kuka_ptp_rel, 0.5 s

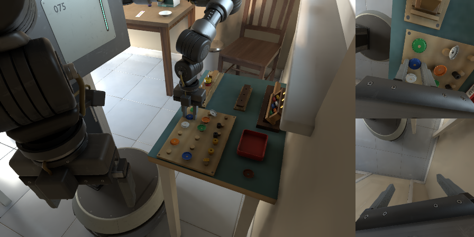R joints 132 46 -126 110 -77 24 -150, 480 -370 272, 0 0 -100, 88 47 0, 110. L joints 89 17 -116 119 -67 -13 103, 397 135 17, 0 0 -100, 100 7 0, 31. Torso joints 690. Camera 696 -455 588, -39 64 -66, 88 48 -5

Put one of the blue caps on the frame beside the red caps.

R: PTP_REL {A1 0.03, A2 -0.05, A3 0.04, A4 0.07, A5 -0.01, A6 0.01, A7 0.11}
L: PTP_REL {A1 6.40, A2 4.69, A3 2.81, A4 7.46, A5 -2.74, A6 4.96, A7 2.74}
L: GRIP(1.4)
